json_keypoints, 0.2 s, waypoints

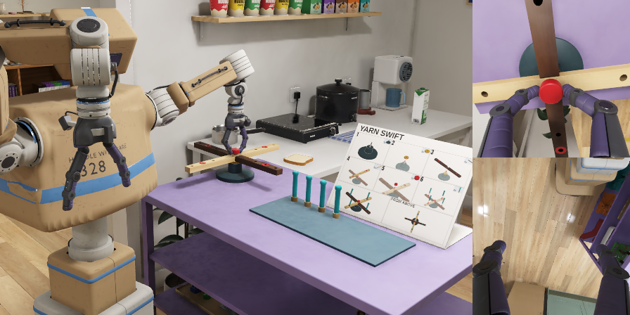R 373 -288 326, 0 0 -100, 0 100 0, 126, tips 0 -74 146, 0 74 147. L 31 701 107, 0 0 -100, -32 -95 0, 28, tips 0 22 145, 0 -22 146. Base. Camera 1128 -962 705, -52 80 -30, 83 55 1
{"right": {"points": [373.4, -287.7, 446.3, 373.2, -360.8, 326.3, 373.2, -214.7, 326.3], "thumb": [0.0, -74.4, 146.1], "index": [0.0, 73.6, 146.7]}, "left": {"points": [31.3, 700.9, 226.7, 23.7, 678.6, 106.6, 39.1, 723.8, 106.7], "thumb": [0.0, 22.2, 145.4], "index": [0.0, -22.2, 146.3]}, "base": [0.0, 0.0, 0.000]}

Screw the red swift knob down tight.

{"right": {"points": [373.0, -287.9, 446.1, 372.9, -360.9, 326.0, 372.9, -214.8, 326.1]}, "left": {"points": [30.5, 700.5, 227.2, 21.6, 673.7, 107.2, 39.4, 727.8, 107.3], "thumb": [0.0, 27.0, 145.8], "index": [0.0, -27.1, 146.7]}, "base": [-0.9, 0.2, 0.000]}
